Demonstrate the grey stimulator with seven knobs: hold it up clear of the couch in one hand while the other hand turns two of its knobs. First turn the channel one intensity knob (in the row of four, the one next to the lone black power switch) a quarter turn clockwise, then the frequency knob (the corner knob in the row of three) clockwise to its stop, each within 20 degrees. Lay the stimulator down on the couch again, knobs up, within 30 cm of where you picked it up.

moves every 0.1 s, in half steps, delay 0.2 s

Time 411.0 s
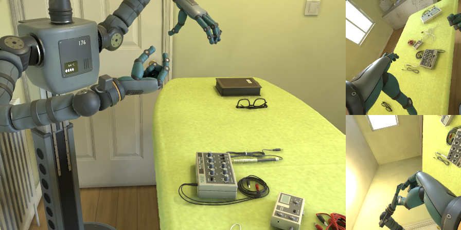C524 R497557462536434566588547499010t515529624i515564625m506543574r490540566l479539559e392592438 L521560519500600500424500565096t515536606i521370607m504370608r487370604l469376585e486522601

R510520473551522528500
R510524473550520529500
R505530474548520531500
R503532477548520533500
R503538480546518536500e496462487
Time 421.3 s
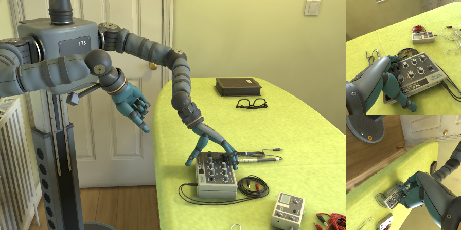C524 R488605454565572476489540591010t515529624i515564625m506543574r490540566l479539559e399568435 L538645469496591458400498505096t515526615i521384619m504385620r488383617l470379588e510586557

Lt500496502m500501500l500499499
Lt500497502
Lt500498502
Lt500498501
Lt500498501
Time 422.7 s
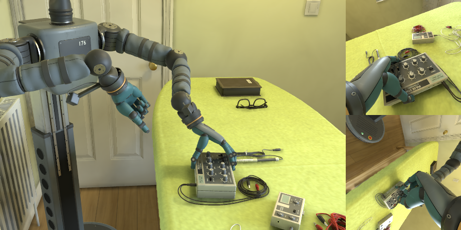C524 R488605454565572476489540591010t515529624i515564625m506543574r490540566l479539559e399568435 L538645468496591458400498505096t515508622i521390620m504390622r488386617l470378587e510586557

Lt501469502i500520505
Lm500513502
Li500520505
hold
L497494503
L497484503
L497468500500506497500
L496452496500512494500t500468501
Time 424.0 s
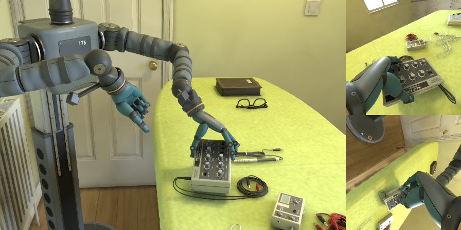C524 R488605454565572476489540591010t515529624i515564625m506543574r490540566l479539559e399568435 L537632467496592460403505522096t514508622i521391621m503391623r488389618l470378587e512581559

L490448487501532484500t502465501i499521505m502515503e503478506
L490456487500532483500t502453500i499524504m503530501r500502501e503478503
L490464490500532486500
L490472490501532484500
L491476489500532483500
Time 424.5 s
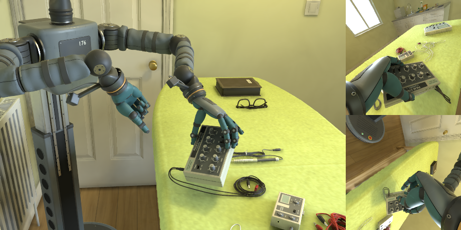C524 R488605454565572476489540591010t515529624i515564625m506543574r490540566l479539559e399568435 L534620463498593462416519551096t516507624i522399625m502391624r487389618l470378587e513574562

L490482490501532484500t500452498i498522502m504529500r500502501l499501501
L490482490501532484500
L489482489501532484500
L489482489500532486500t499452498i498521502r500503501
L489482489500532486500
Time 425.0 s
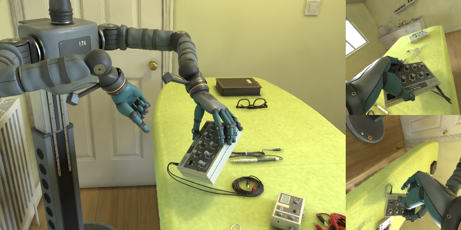C524 R488605454565572476489540591010t515529624i515564625m506543574r490540566l479539559e399568435 L532615460500593464439528574096t516507624i522399625m502391624r488389618l470379588e514570563

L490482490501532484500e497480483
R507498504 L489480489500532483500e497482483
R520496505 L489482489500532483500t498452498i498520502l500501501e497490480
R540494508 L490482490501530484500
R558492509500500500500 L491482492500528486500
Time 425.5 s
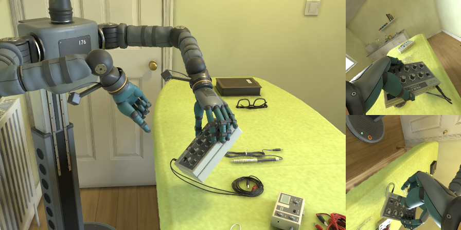C524 R489605454565573476489540591010t515529624i515564625m506543574r490540566l479539559e400568435 L530611456503594465470534589096t516507624i522399625m502391624r488390618l470379588e513566561

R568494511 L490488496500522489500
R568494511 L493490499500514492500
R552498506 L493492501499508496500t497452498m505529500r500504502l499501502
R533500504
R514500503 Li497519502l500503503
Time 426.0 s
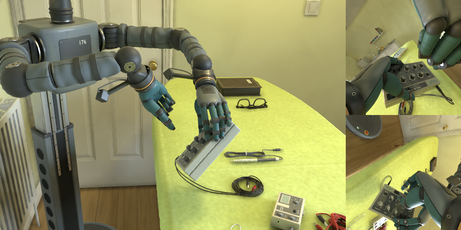C524 R507603456564573476488540591010t515529624i515564625m506543574r490540566l479539559e415567440 L529609453505593465492536593096t516507624i522399625m502391624r488390618l470379588e513567558

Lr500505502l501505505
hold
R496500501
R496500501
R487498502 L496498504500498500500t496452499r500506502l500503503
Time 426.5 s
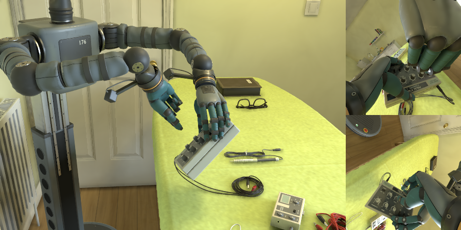C524 R510604456564573476489540591010t515529624i515564625m506543574r490540566l479539559e420567442 L529608453505593464492536593096t516508624i522400625m503391624r487390619l471381591e513567559

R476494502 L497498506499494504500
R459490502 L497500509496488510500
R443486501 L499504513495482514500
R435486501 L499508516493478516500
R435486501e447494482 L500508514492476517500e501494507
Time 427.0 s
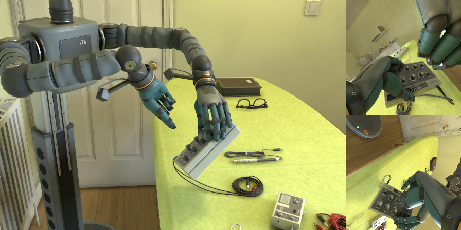C524 R504602456565573476489540591010t515529624i515564625m506543574r490540566l479539559e416567440 L529609454502593463484537592096t515509624i522400625m503392624r487391620l471382591e513567560

R446490501 L499508516492476520500e501496507
R463492500 L499508516492476520500i496517502m505529500l500503503
R482496502 L500510517492474520500
L500512517492474520500
L500510517492476520500
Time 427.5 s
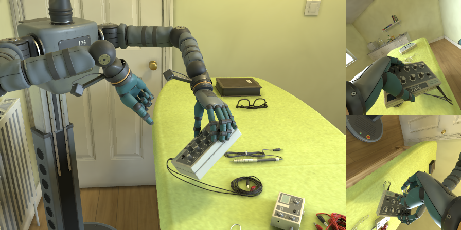C524 R490600456565572476489540591010t515529624i515564625m506543574r490540566l479539559e402565435 L530613458496590457458538582096t515509624i522401625m503392624r487391620l471382591e514566564

L500508517492476520500
L500508517493476518500
L499510516493476518500
L500514514492476520500t497449499r501506502l499503502
L502518516492476520500
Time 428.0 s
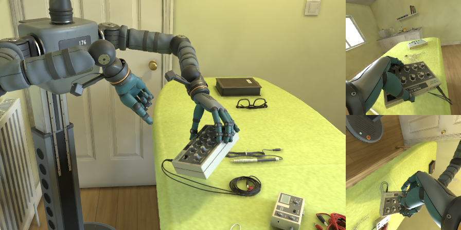C524 R490600456564573476489540591010t515529624i515564625m506543574r490540566l479539559e402565435 L531616461491585449434533567096t515509624i521401625m503392624r487392620l471382592e514576570

L500524517492476520500
L499532518492474520500
L499538518493474518500
L500538517492476517500e492532503
L500538517490478518500e490532502
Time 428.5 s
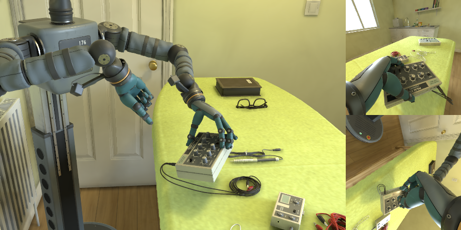C524 R490600456564573476489540591010t515529624i515564625m506543574r490540566l479539559e402566435 L532623465489579440414523546096t515510624i521401625m504393625r487392620l471383593e512585573

L500540517492478520500t499448499r501506502l498501501e489532503
L499540516493480516500e489530497
L497540511496484510500
L497534506497492506500
L499528504497496503500r501507502l498500500
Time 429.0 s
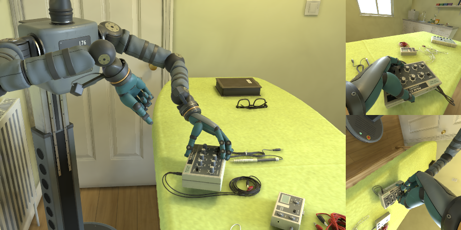C524 R490600456565573476489540591010t515529624i515564625m506543574r490540566l479539559e402566435 L533635469490573433404511526096t515510624i521401625m504393625r487392621l471383593e509594575

L497518503
L497510503500500500500
Lt499447499m505529500l498499500
hold
Li498516502l498499499
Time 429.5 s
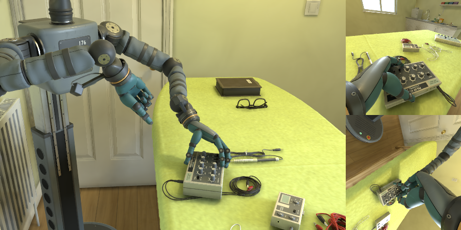C524 R490600456565573476489540591010t515529624i515564625m506543574r490540566l479539559e402566435 L533641469490572432403509523096t515510624i521401625m504393625r487392621l471383592e507599575

Ll498497497
L499496501
hold
Ll502501500
hold
Lt498448498l502500500
Ll500498498
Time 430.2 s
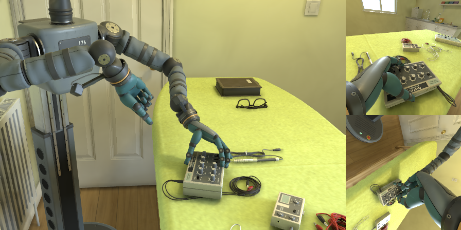C524 R490600456564573476489540591010t515529624i515564625m506543574r490540566l479539559e402566435 L533641469490572432403508523096t515509624i521401625m504392625r488391620l469380589e507599575

L497496503
hold
Lt499448498m504530500l500498499
L499498501t499471503i498509502m502517502r500505502
Lt500497500i500501500m500502500r500501500l500501501
Lt500501500i500499500m500499500r500499500l499499498
Lt500501500i500498500m501499499r500499499l499498498
